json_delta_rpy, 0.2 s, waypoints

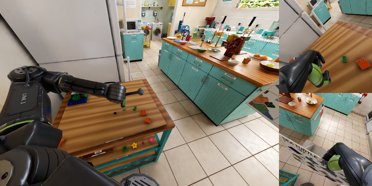R 477 -505 1290, 7 41 -91, 54 -78 -32, 0, tips 15 40 124, 19 53 126, 4 54 125, -13 52 122, -27 52 109. L 405 270 928, 1 0 -100, -81 -59 -1, 15, tips 17 -26 107, 17 -68 108, 6 -44 74, -10 -40 66, -22 -39 60. Base. Head 24 41. Camera 99 33 1360, 69 30 -66, 40 -92 0

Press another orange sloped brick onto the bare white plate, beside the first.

{"right": {"position": {"x": 0.0, "y": -0.1, "z": 0.6}, "rotation": {"roll": 0.0, "pitch": 0.1, "yaw": 0.0}, "thumb": {"thumb_x": 4.7, "thumb_y": 20.0, "thumb_z": -8.0}, "index": {"index_x": 0.0, "index_y": -14.6, "index_z": -6.1}, "middle": {"middle_x": 0.4, "middle_y": -2.9, "middle_z": -0.8}, "ring": {"ring_x": 0.4, "ring_y": -2.0, "ring_z": -0.8}}, "left": {"position": {"x": -0.5, "y": -39.0, "z": -2.6}, "rotation": {"roll": 0.0, "pitch": 0.0, "yaw": -9.3}, "thumb": {"thumb_x": -0.1, "thumb_y": -0.1, "thumb_z": 0.1}, "index": {"index_x": 0.5, "index_y": -0.6, "index_z": -0.1}, "middle": {"middle_x": -0.7, "middle_y": -0.4, "middle_z": 0.0}, "ring": {"ring_x": -0.1, "ring_y": -0.3, "ring_z": -0.8}, "little": {"little_x": 0.2, "little_y": 0.0, "little_z": 0.1}}, "base": {"forward": 0.0, "left": -0.1, "turn_left": 0.0}}
